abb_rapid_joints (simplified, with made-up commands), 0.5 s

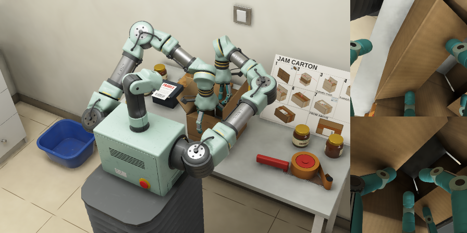R joints 104 17 -89 81 -114 131 4, 481 -70 184, -24 -3 -97, -93 -26 24, 37, tips 0 -28 147, 22 13 146, -22 13 147. L joints 131 -3 -109 107 -75 74 134, 347 -87 178, 4 0 -100, 50 87 2, 111, tips 0 64 146, 54 -31 146, -57 -30 147. Torso joints 269. Base. Camera -830 -751 1380, 62 43 -65, 52 -85 -7
T_ROB_R: MoveAbsJ [103.5,17.4,-89.4,81.2,-113.7,130.9,3.6], v10, fine, tool0;
T_ROB_R: g_MoveTo 37.2;
T_ROB_R: Set_thumb [0.0,-28.4,147.3];
T_ROB_R: Set_index [22.1,12.6,146.3];
T_ROB_R: Set_middle [-22.4,12.9,146.8];
T_ROB_L: MoveAbsJ [131.3,-2.8,-109.4,106.8,-75.5,74.0,133.6], v10, fine, tool0;
T_ROB_L: g_MoveTo 110.9;
T_ROB_L: Set_thumb [0.0,63.5,146.5];
T_ROB_L: Set_index [54.4,-31.2,146.2];
T_ROB_L: Set_middle [-56.7,-30.0,146.7];
Set_torso [269.4];
Set_base [0.0,0.0,0.0];

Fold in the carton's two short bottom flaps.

T_ROB_R: MoveAbsJ [115.6,14.2,-93.5,69.5,-111.6,141.6,-10.7], v200, fine, tool0;
T_ROB_R: g_MoveTo 109.5;
T_ROB_R: Set_thumb [0.0,-71.5,143.3];
T_ROB_R: Set_index [50.7,28.9,146.6];
T_ROB_R: Set_middle [-50.0,28.7,147.0];
T_ROB_L: MoveAbsJ [138.1,-0.4,-104.5,101.1,-70.0,85.1,123.3], v150, fine, tool0;
T_ROB_L: g_MoveTo 142.1;
T_ROB_L: Set_thumb [0.0,82.6,145.2];
T_ROB_L: Set_index [67.9,-38.5,146.2];
T_ROB_L: Set_middle [-72.8,-43.5,145.4];
Set_base [0.0,0.2,0.0];
